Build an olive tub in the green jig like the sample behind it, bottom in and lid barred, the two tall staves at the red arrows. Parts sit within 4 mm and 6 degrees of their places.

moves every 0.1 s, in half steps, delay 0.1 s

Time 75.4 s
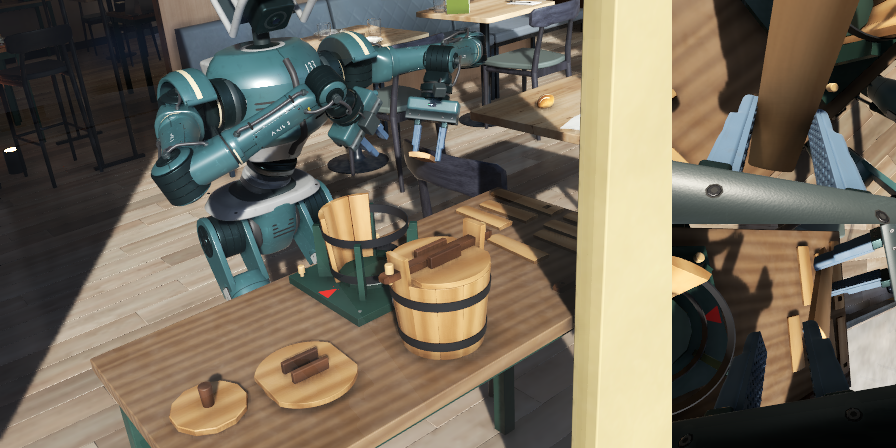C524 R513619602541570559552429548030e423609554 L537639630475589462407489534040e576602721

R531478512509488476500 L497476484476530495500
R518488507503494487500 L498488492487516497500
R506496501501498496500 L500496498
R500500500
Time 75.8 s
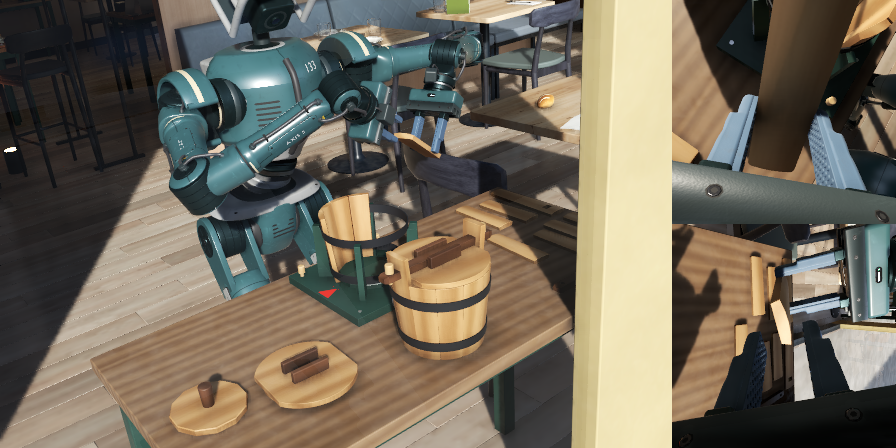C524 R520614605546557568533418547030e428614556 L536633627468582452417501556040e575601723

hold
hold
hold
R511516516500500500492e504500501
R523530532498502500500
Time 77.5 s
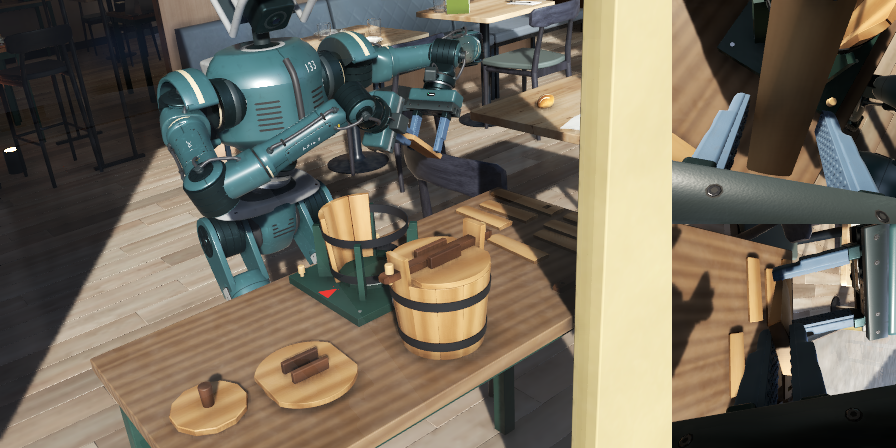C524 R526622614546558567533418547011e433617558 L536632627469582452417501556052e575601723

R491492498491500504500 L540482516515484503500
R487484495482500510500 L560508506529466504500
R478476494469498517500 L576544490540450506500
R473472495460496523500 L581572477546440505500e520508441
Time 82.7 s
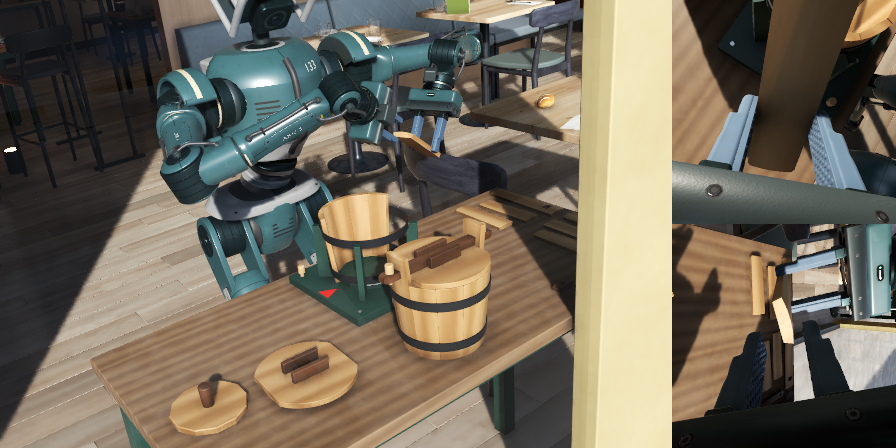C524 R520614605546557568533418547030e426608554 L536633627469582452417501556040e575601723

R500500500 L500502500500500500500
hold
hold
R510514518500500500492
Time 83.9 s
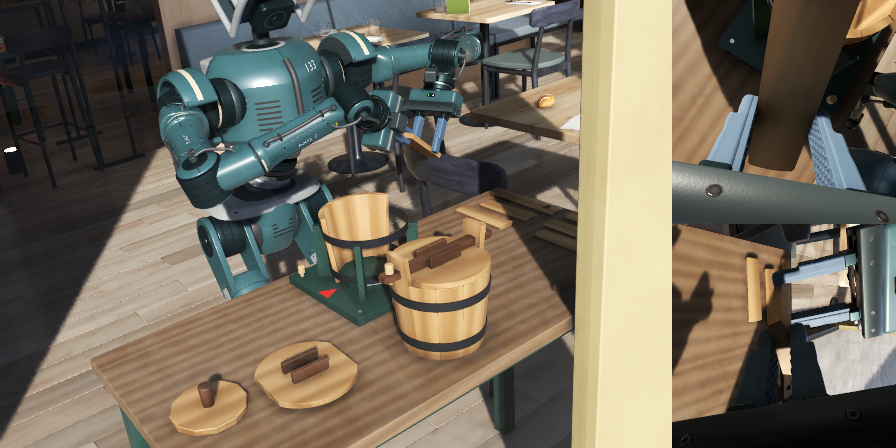C524 R526621613546557568532418547011e431612556 L536633627469583453417501556040e575601723

hold
hold
L500498502
L506488509
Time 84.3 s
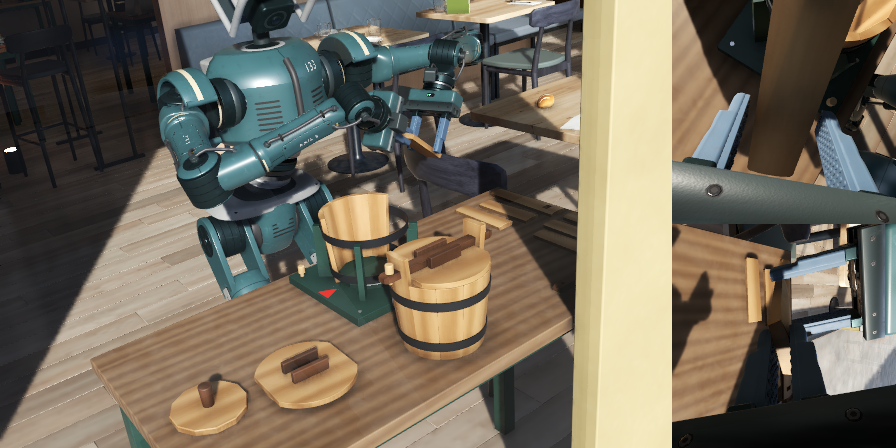C524 R526621613546557568533418547011e432612557 L536633627469582452417501556052e575601723

R500498498500502502500 L511476516
R495494487501508514500 L522466528504494501500
R491490475502518528500 L530470539511488504500
R486484460503530544500e496436493 L540506547524472505500
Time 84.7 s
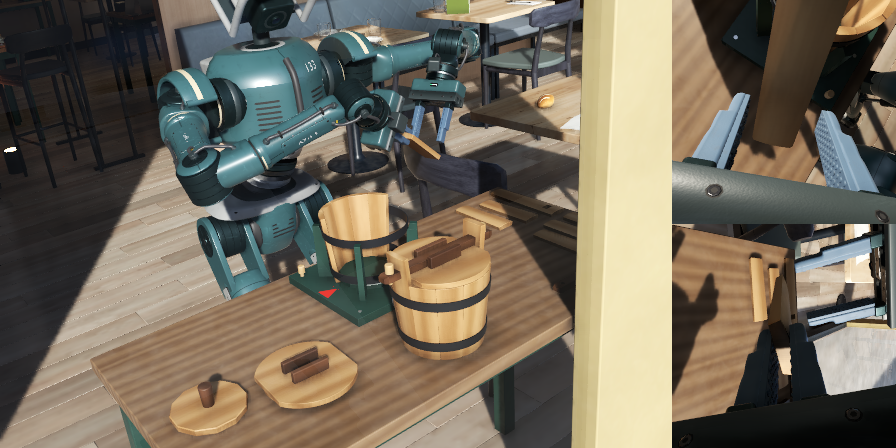C524 R526621612545560566540420545011e432611556 L539628631470583453415499553052e573600727

R481480449502540559500e497422496 L545546550534458507500
R480478441501550565500 L547566551538450506500
R482478440499556566500 L547568551537446503500
R482482442497560564500 L545568552537444501500
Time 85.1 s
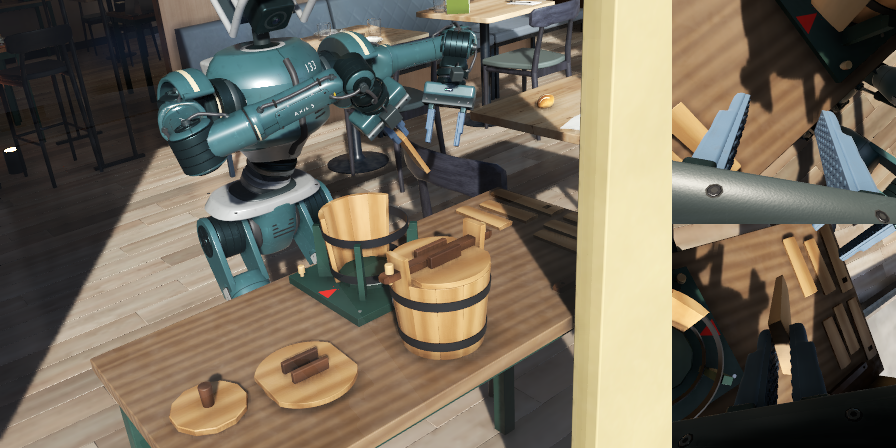C524 R522617601535576554580446524011e431596555 L549637642478591466404485523052e570600733

R482484444494562560500 L547566551536444499500
R482488444489566557500e514430520 L547566551534444497500
R484490444487568554500e515432523 L547566551531444494500
R485492446483572548500e520438527 L547568551529444490500
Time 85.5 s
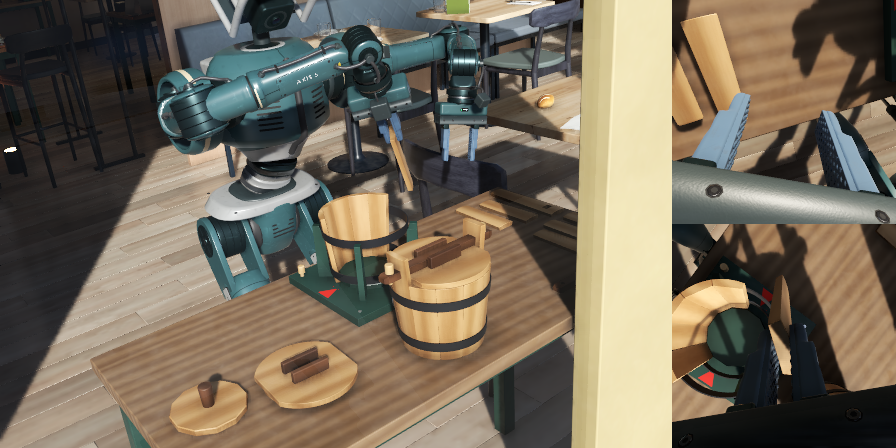C524 R518613588519591536597487482011e434582559 L559651653489598483403486478052e568600737

R485496448481572545500 L543570548526446488500
R488496449478570541500 L532570536519458492500
R488500453477566535500 L521568522511474494500
R490502463481554526500 L513556512507486494500
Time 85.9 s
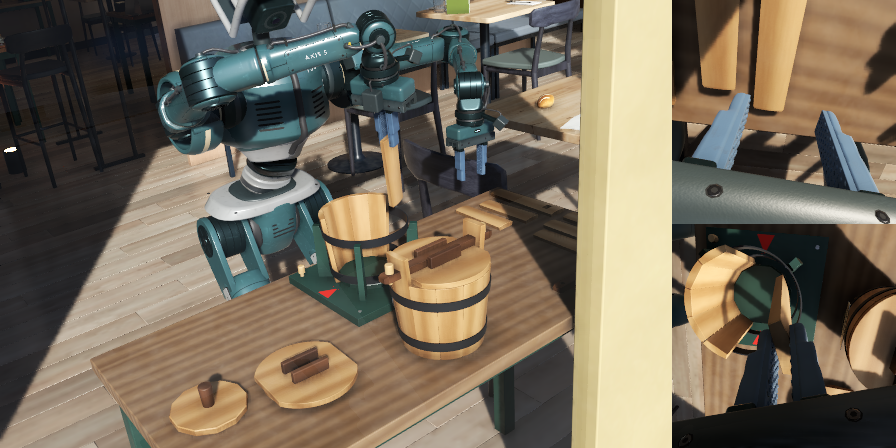C524 R515612577502599516576509436011e439571564 L567666662499600498416498445052e568601737

R493502475485538515500 L505540503
R495500487491520508500 L500520500
R499500496
hold
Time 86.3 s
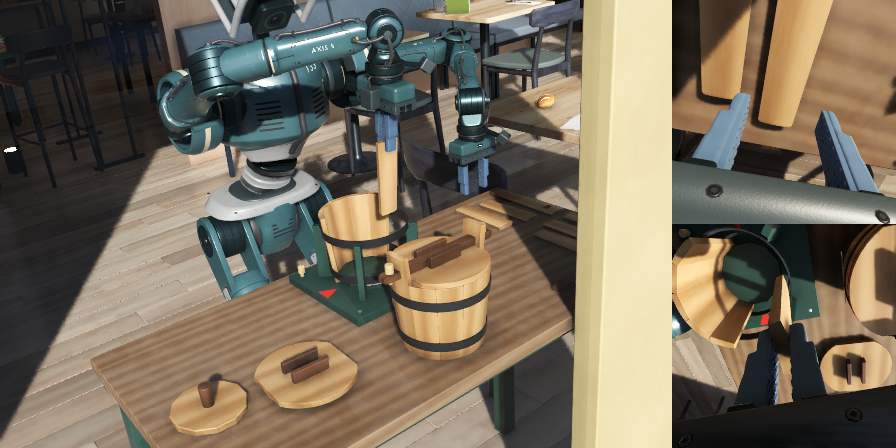C524 R513612573494600508557510419011e442567567 L568674663501600500419501442052e569602736

L500500500
R500504500 L500502500
R498522502e495500497 L500508500
R497544505 L500516500
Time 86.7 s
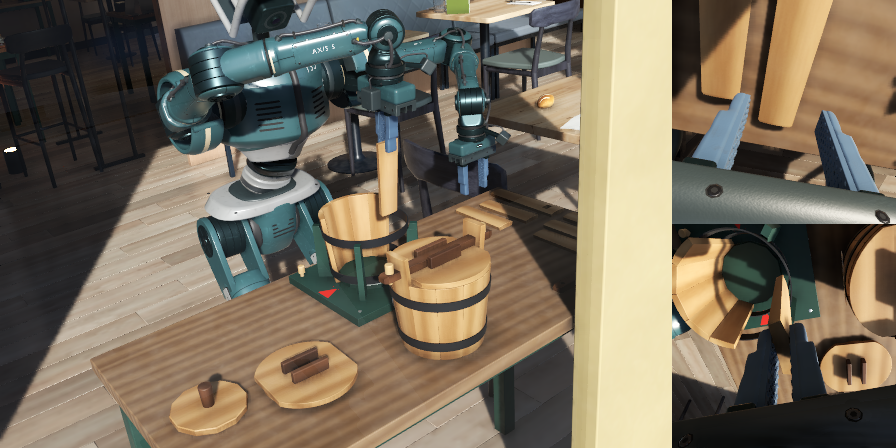C524 R514613573494600508557510419011e442568567 L568674663501600500419501442052e569602736

R495566507 L500528500
R493584507 L500534500
R493594507 L500536498
R495594507e497536486 L500536500498500500500
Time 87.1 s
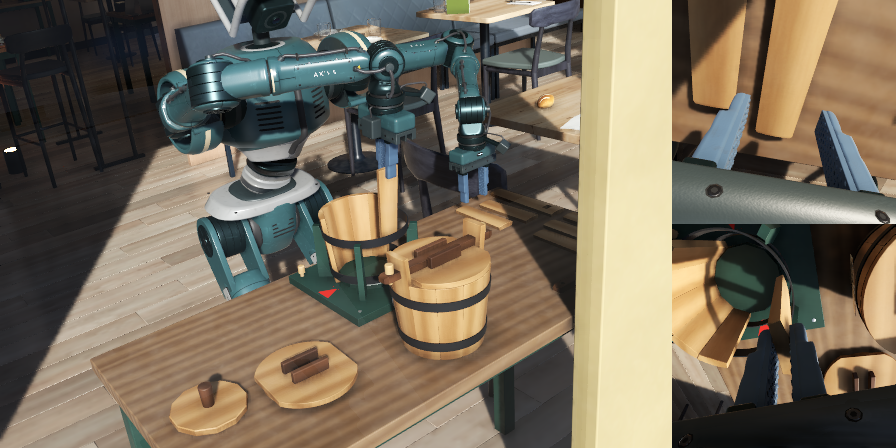C524 R512629574494600508558510419011e441572564 L568680663501600500419501442052e569603735

R495588507e500530490 L498532500
R495580507 L500526500
R497568505 L500524500
R498556502 L500524500
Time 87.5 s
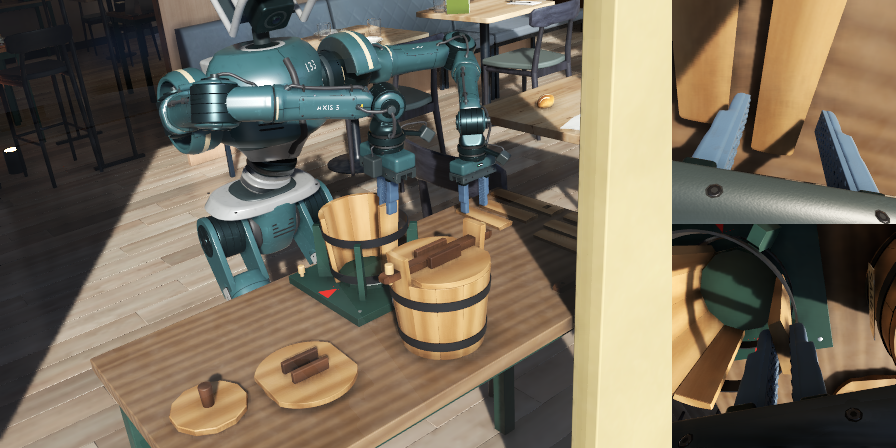C524 R511647576494600508558510419011e441580562 L568686663501600499419500442052e570605733

R498536502 L500522500
R498520502500500500513 L500518500500500500460
L500510500500500500460
L500504500500500500460
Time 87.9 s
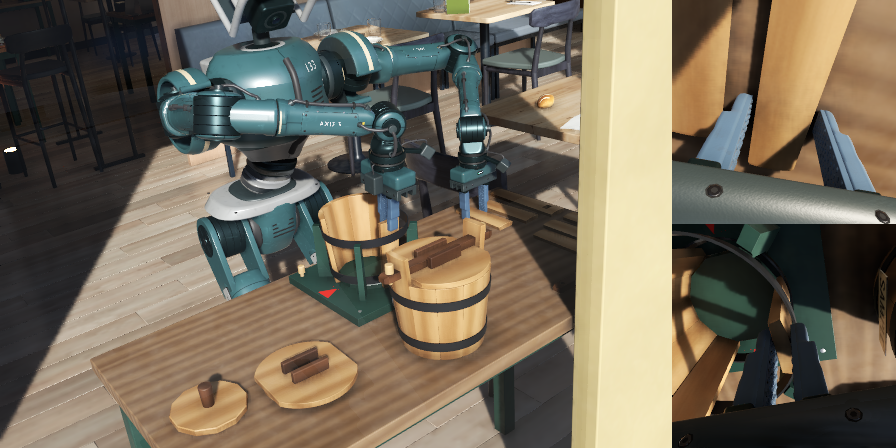C524 R511654576494600508558510419012e441585561 L568691663501600499419500442049e571606732

L500500500500500500460
R502496498 L500498500
R502478498 L500482500
R504452497500498498506 L500462500
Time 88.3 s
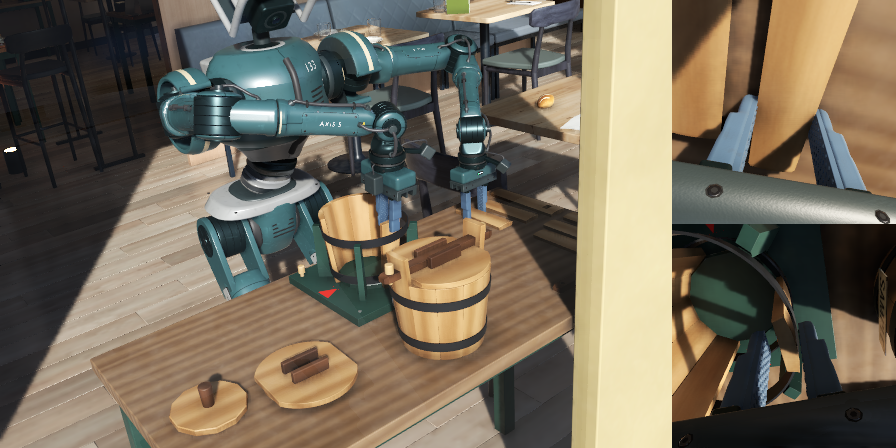C524 R511653576494600508558510419024e441585561 L568691663501600500419500442040e571606732

R507426503507486493500e488470502 L500438500
R509414512514470487500e480470500 L498420498
R510430527519450476500e478490492 L494404493498506502500
R512454536522434467500 L487398486495514503500
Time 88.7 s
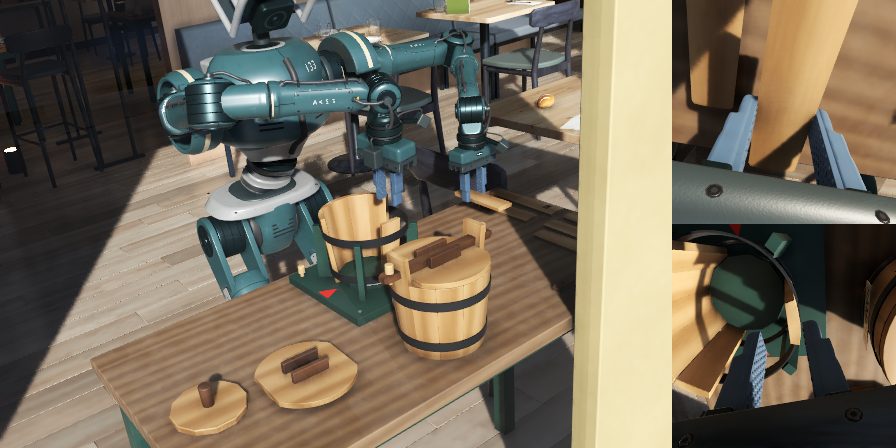C524 R513638578500599514570510429030e439579561 L568676663501600499418500442040e569603735

R511468543522428461500 L476400472489526506500
R513468542520428457500 L465406460484538510500
R513468542517430454500e470534484 L454420446475552509500
R511468543514432448500 L446436438469560508500
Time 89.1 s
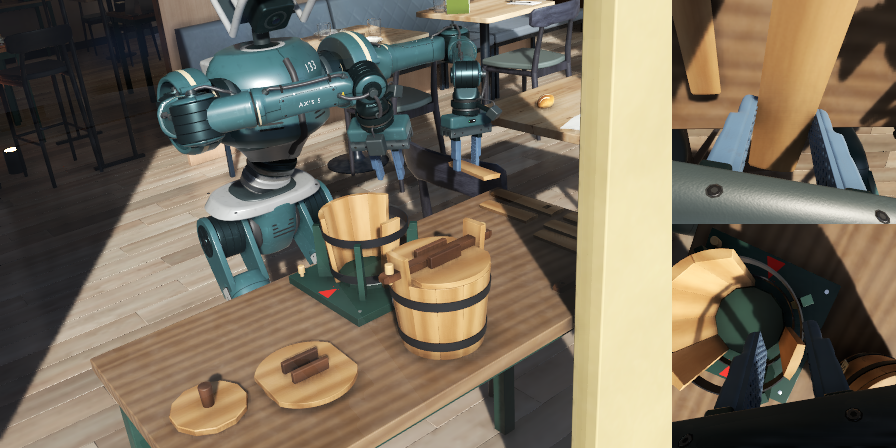C524 R515631585514594530595496468030e433585558 L563657658496600492410493458040e568600737

R510466541511436445500 L443448434467562507500
R510466541509436443500 L441452433464562505500
R510466541504440440500e486544493 L441454433462560502500
R510464541501444436500e483542495 L443454434459558498500e515498474
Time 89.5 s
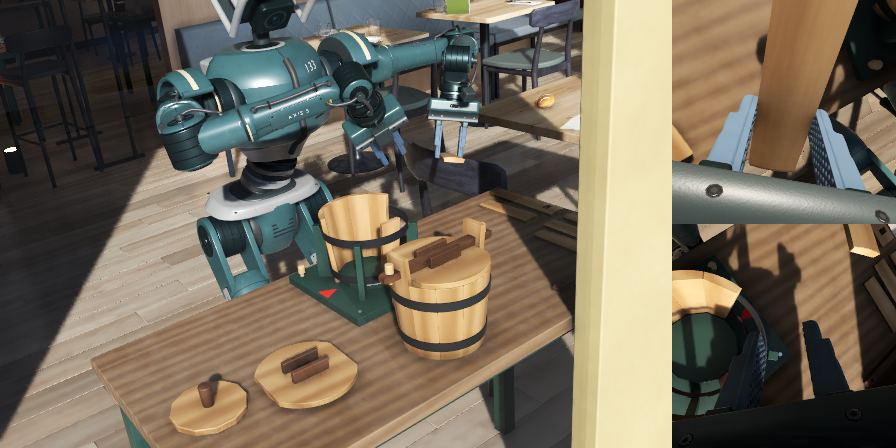C524 R518623595532580551587454518030e428594555 L549644642481594471402484511040e571601732

R510464539501448434500e487546497 L447456440460552496500e515496472
R509468535500454439500 L452462447464546495500
R508476527498466449500 L465470458473536495500
R506482519497478464500 L476478472479524496500
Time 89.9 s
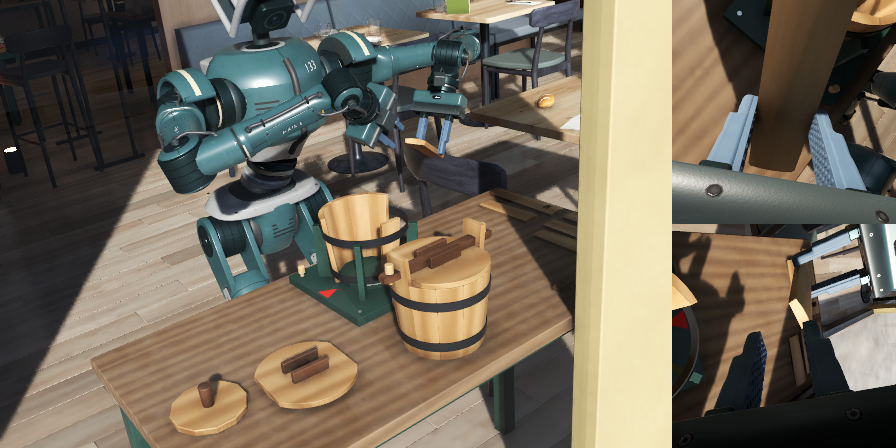C524 R520616603543562565547423543030e426603554 L539635630471585456413496549040e574601726

R502490510498490480500 L487488486487512497500
hold
R500500500
hold
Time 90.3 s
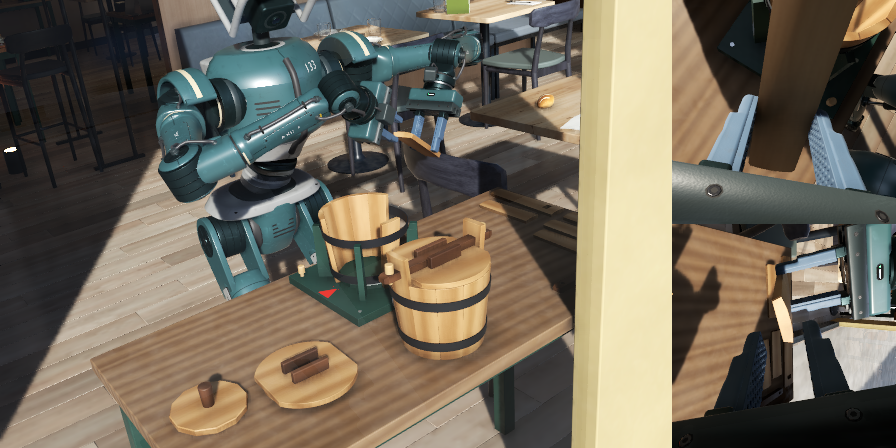C524 R520614605547557567533418547030e425607554 L536633627469582452417501556040e575601724

R503504504500498500492
R512514518 L500500500
R523528532
R527534539
R524530538500500500478e524508507
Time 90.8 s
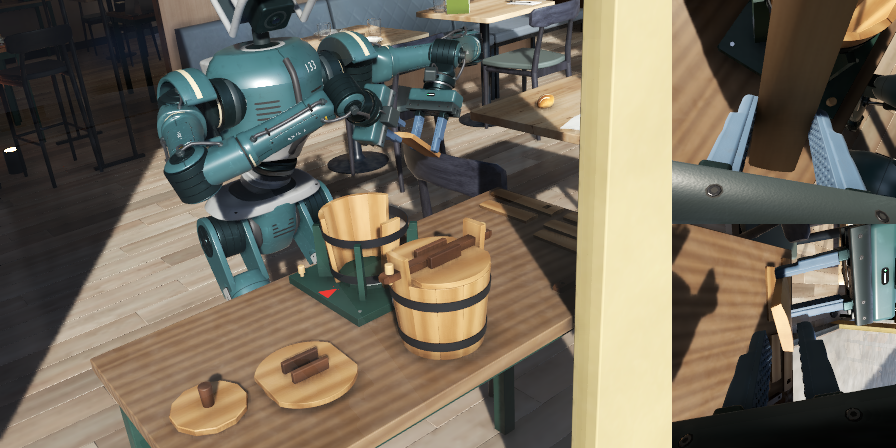C524 R523617608546557568533418547022e428609555 L536633627469582452417501556040e575601724

R515518523e515502505
R506506509e504500501
hold
L497498496498500502512
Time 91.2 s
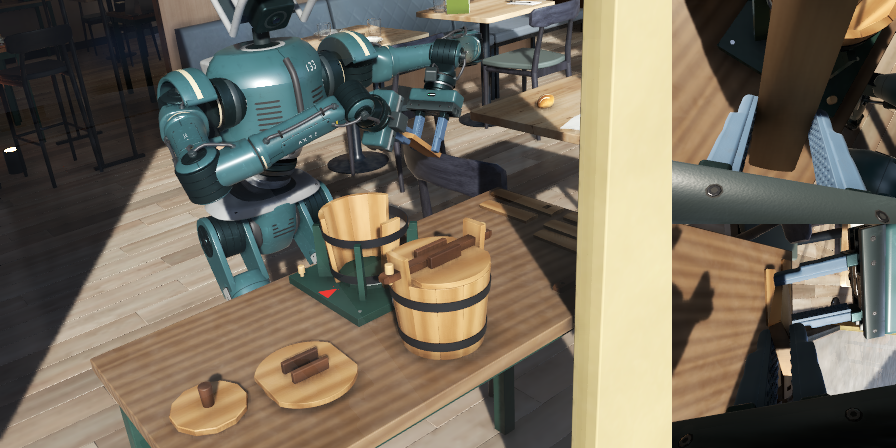C524 R526621613546558568533418547011e431610556 L537633627469582452417501556040e575601724

hold
L500500498500500500500
hold
L502498502
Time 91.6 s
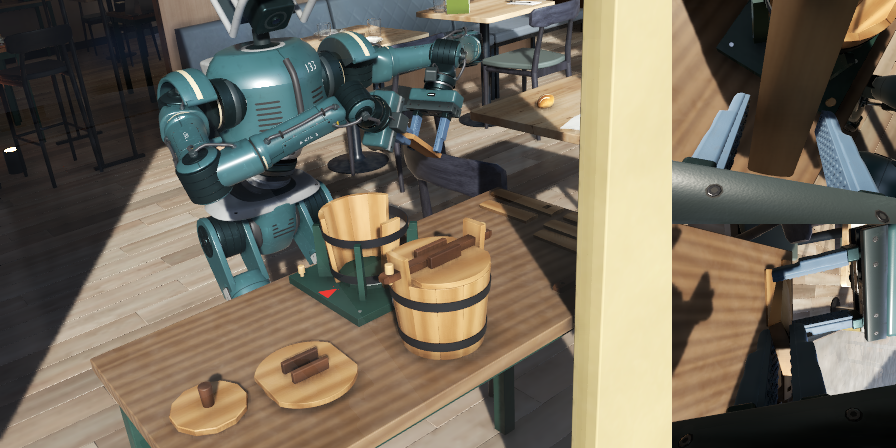C524 R526622614546558568533418547011e432610556 L536633627468582452417501556052e575602723

L506490507
R500498498 L509478514
R494496489502508512500 L519466521502498502500
R487492478505518525500 L531464522506494501500
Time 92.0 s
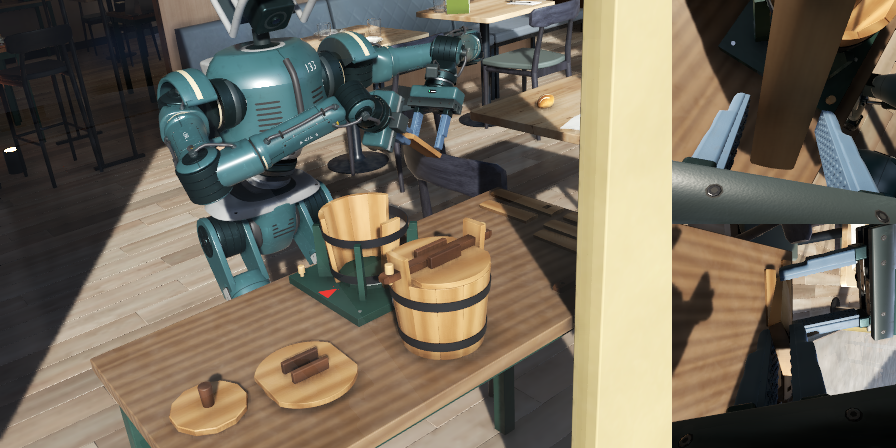C524 R526622614546558568533418547011e432610556 L537632628468582452417501556052e574601725

R481488467508528539500 L551492512515482503500
R477486456509538551500 L569526498526468505500
R473484450508546560500 L580548490532462506500
R471484449509552562500e487432499 L579552488532460506500
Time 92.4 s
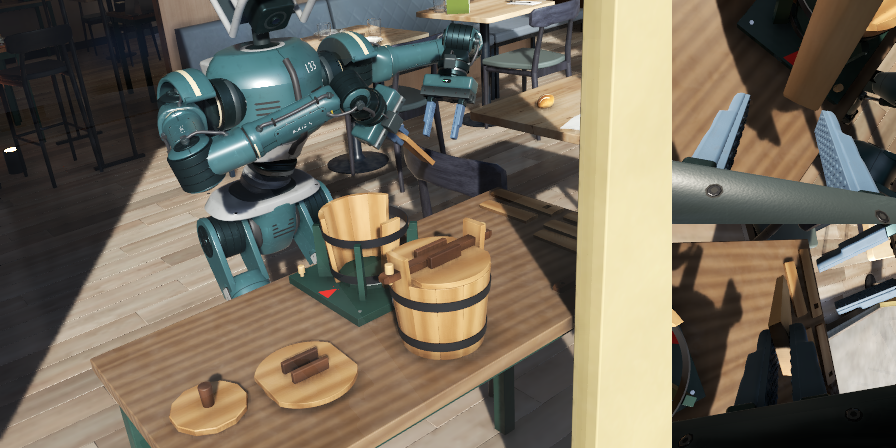C524 R522619607542566562562429534011e429602555 L548629631472586457411493544052e574600726

R471484447506558560500e486432501 L579552488529458504500
R473484448506560558500e489438504 L579552486529458500500
R473488450504562556500e493442507 L579552486528458498500
R474490452501562553500e498444511 L579552486526458499500
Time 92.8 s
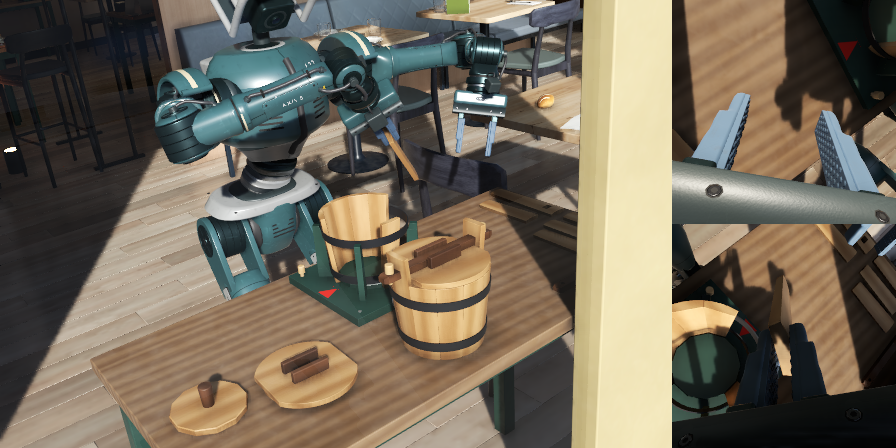C524 R517616597534579552591459503011e426589555 L563639629479592468403484517052e577602718

R474490452498564551500e497446513 L579550488524456497500
R474490452498568547500e499448515 L579550488524456495500
R476492452495570544500 L579548488523456493500
R474494454492572542500 L579550486523456491500e506504448
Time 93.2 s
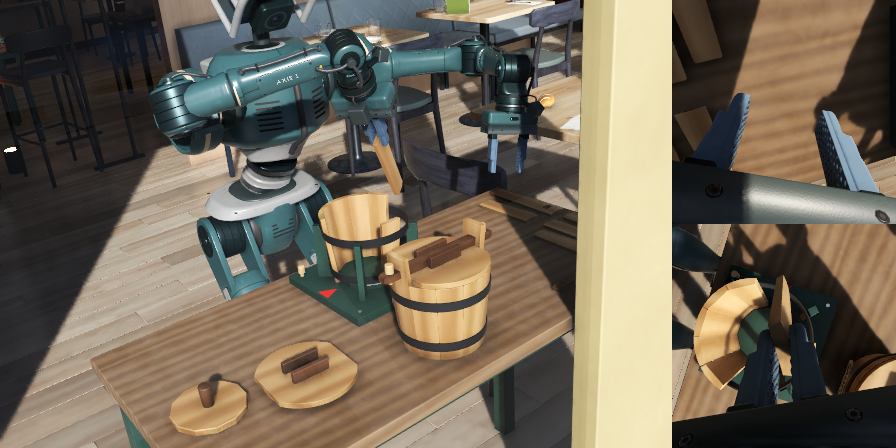C524 R511614585521591537588499453011e426577557 L582651626489598483404485478052e579605708

R476496454490572541500 L575554487520458490500
R477498456487572537500 L567556488516462490496
R477500458484570532500 L549558492512472491500
R477500460483566526500e504466518 L532558495507482494500
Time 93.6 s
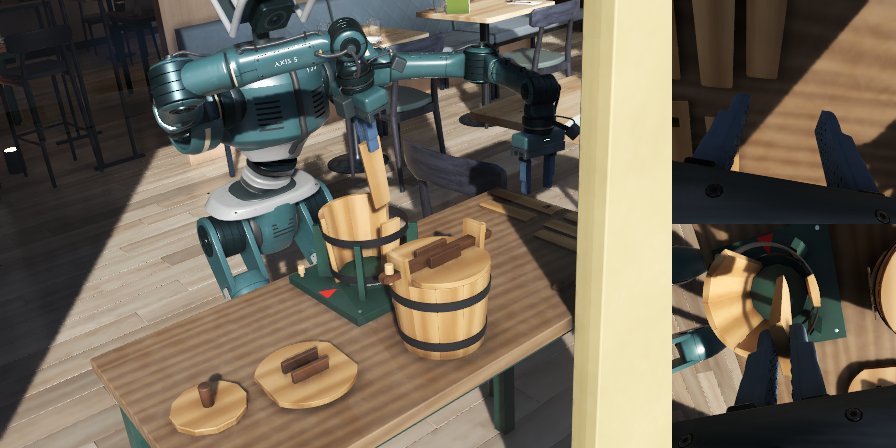C524 R505613576508597522549515414011e426569561 L598662623497600497415496448049e579607697

R483500469486552519500e503472516 L516548497
R487500478491538514500e504482511 L506536499500496498500
R494500489495520507500 L500520500
hold
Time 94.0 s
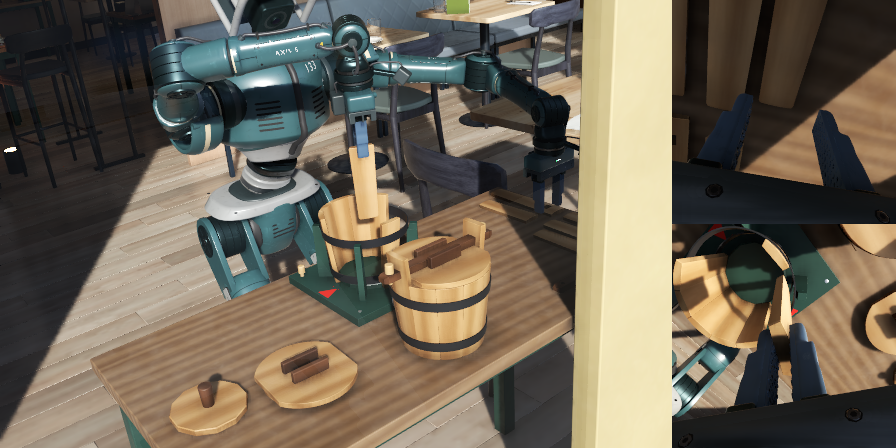C524 R502613569500599511513511401011e427563564 L602672623500600500419500441048e579610693

hold
hold
R503522504500498500500 L500508500
R503546505 L500518500500502500500
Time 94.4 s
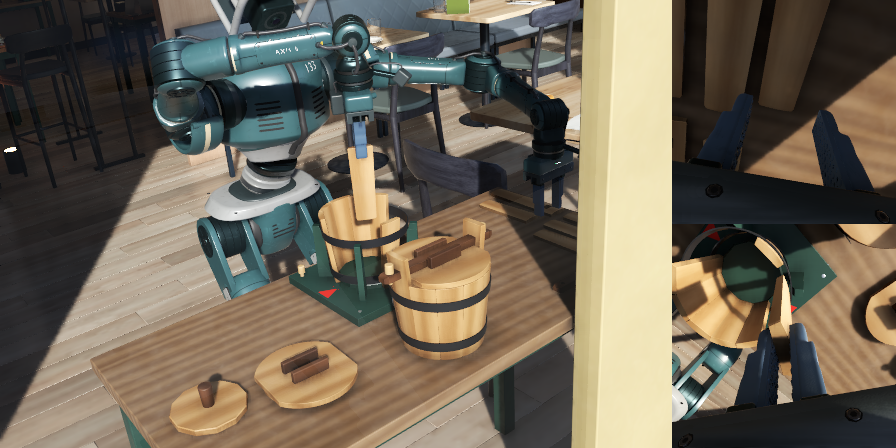C524 R501613568499600509508509401011e427563564 L602674623500600500420500440048e579611693

R502570508500498500500 L500528500
R500584508e501528485 L500534500
R500594510e503530487 L500538500
R500594510e505534487 L500538500
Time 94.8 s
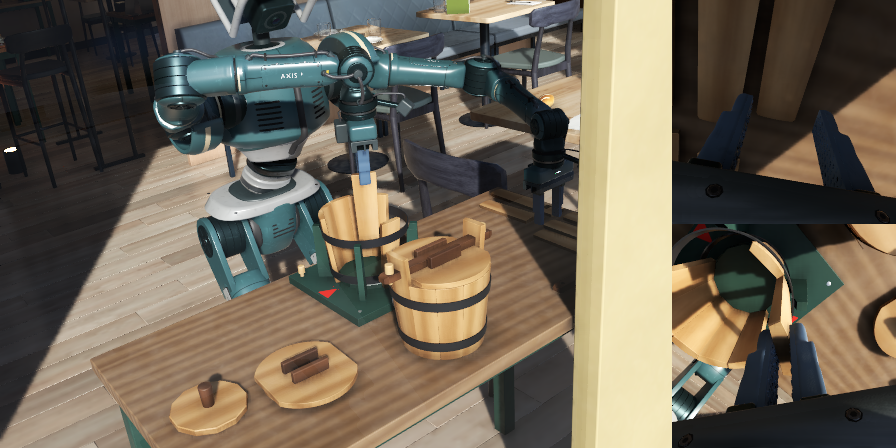C524 R502629570498600509509509401011e428568561 L602680623500600500419500441048e579613693

R500588508e508536488 L500532500
R499578506e508534490 L500526500
R499566506e509530492 L500524500
R499554504502498500500e509524494 L500522500
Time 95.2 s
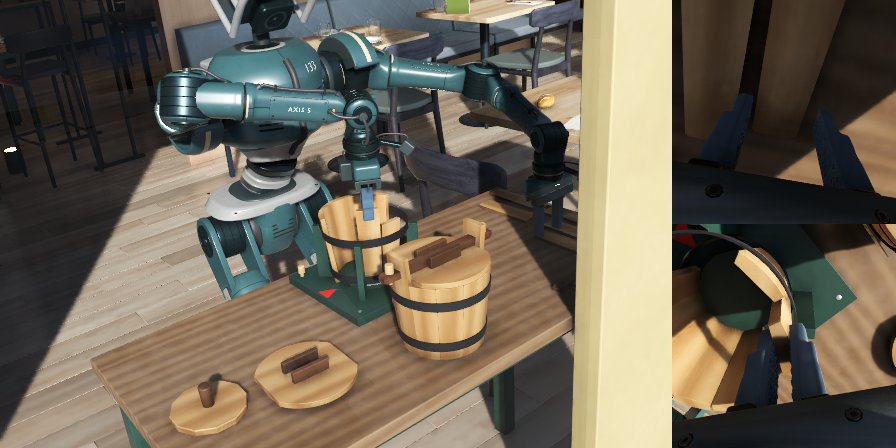C524 R502647572498600509509509401011e429575559 L602686623500600500419500441048e578615692

R500536502 L500522500
R500520500500500500513 L500520500500500500460
R500508502 L500512500500502500460
R500502500 L500502500500502500460
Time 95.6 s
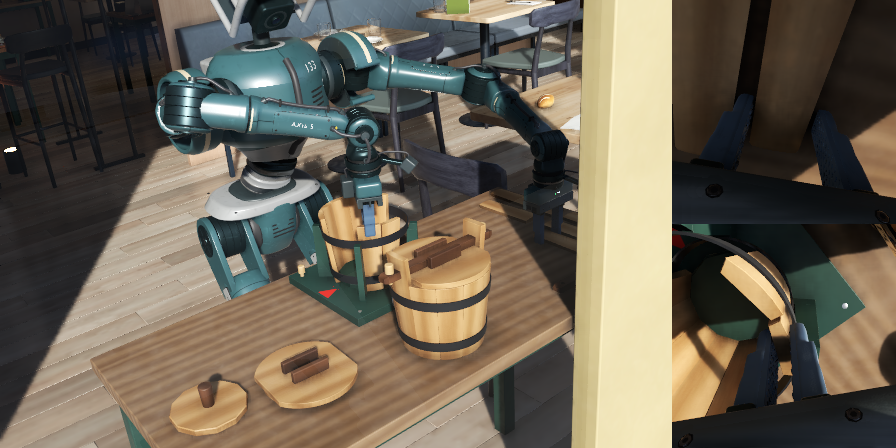C524 R501654572498600510509510401016e430579558 L602691623500600500419500441042e578617691

L498500498500500500490
R500498500 L500496500500500500490
R500486498 L500478500500500500490
R502470498 L500450500
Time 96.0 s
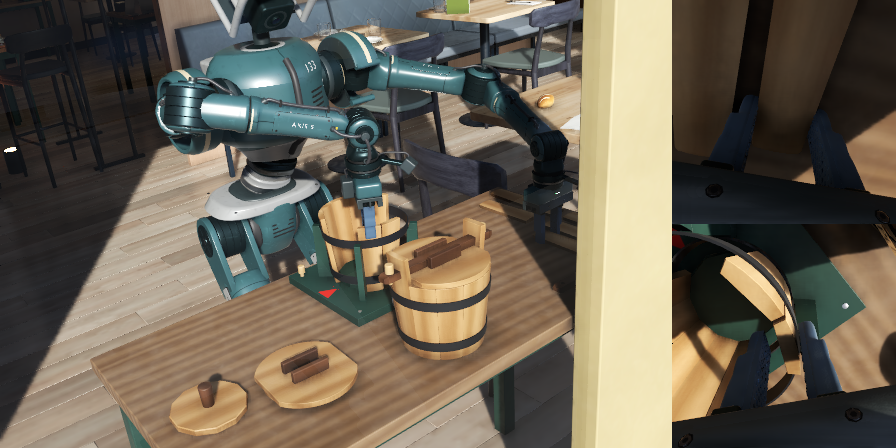C524 R501654572498600510509510401024e430579558 L602690623500600500419500442039e578617691

R501452496 L498418500500502500500
R502440500504502497506 L492394502498504500500e508454521
R512430518514514491500 L474382503495514503500
R522430536526524486500 L452384506489526508500
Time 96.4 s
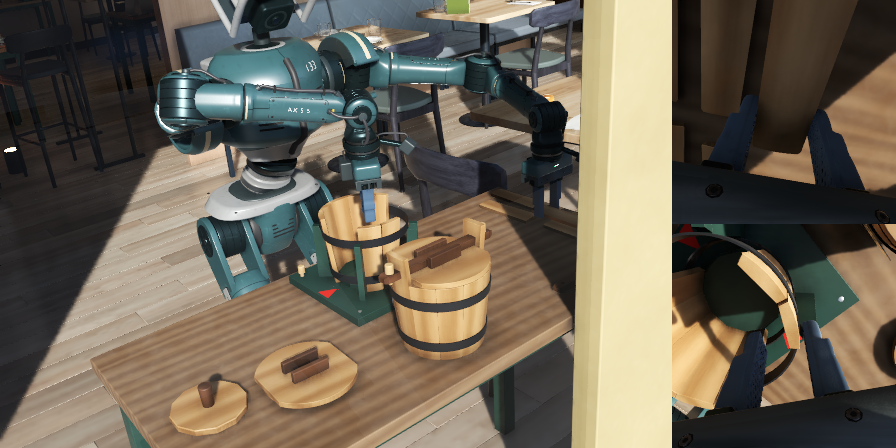C524 R502643572500599512508512401030e429576559 L601672623500600499417499444039e579611694

R531438553533532483500e481494498 L424402510482542510500
R535448562541538481500e480504494 L400420512474556512500
R537452568545538482500e478514490 L383438516468564511500
R536454566548536484500e481520490 L375452516463568508500
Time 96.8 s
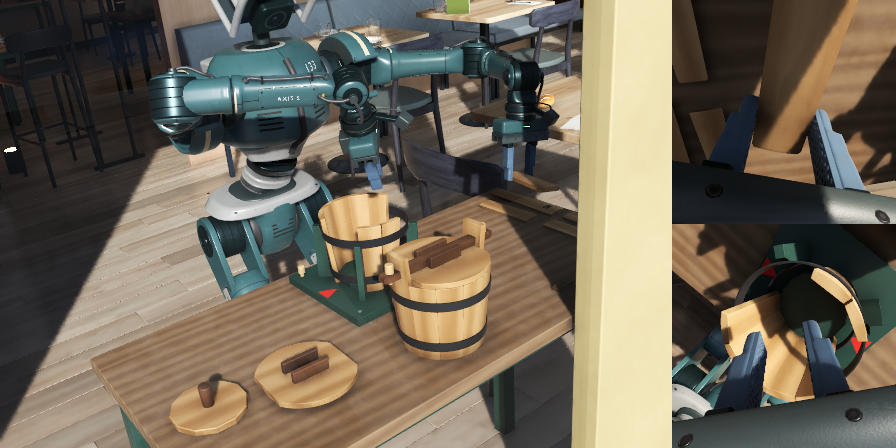C524 R508631582516594531490533406030e425575558 L586654624493599487405489470039e579605705

R536452564551534488500e486522491 L371458517460568504500
R534452565551532489500 L371456517458566503500
R530456557545528493500 L377456515457562499500
R526462548540522496500 L386458513458556496500
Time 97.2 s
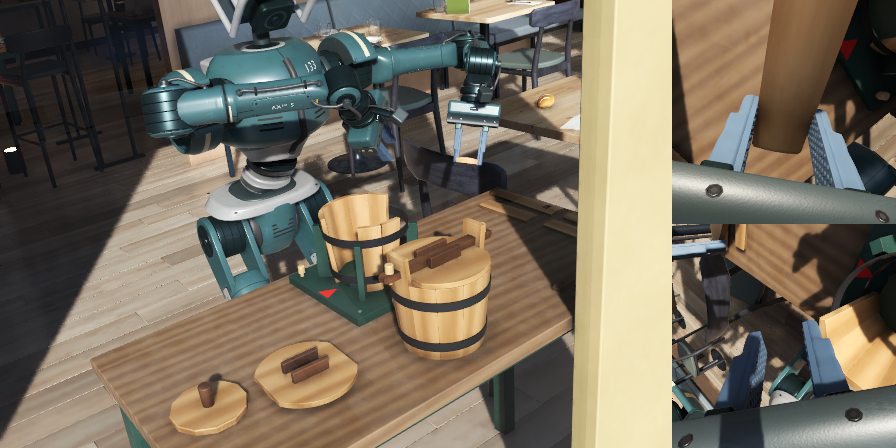C524 R516620598537573558471568433030e422579556 L556642628478591464405487527039e576603720

R520472537532514495500 L410466510466544495500
R514480526524510497500e498534492 L436478507475532497500
R507490513514506499500e499528494 L466488503485518499500
R503496504 L488496500
